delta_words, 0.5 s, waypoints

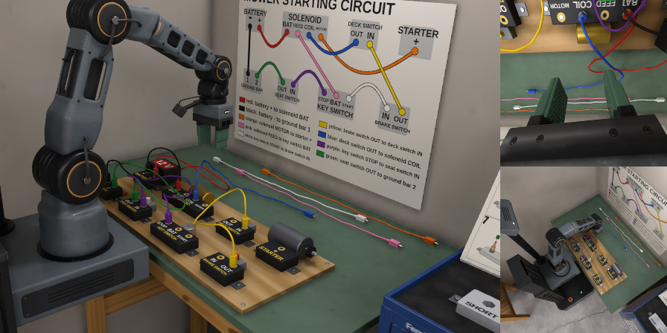R -80 407 1276, 1 100 -1, -76 1 65, 50. Base. Camera 1448, 2 35 94, 100 -4 0

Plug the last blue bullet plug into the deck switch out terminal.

R right 68 down 4 away 48 tipnear 19 ccw 33 tipleft 9
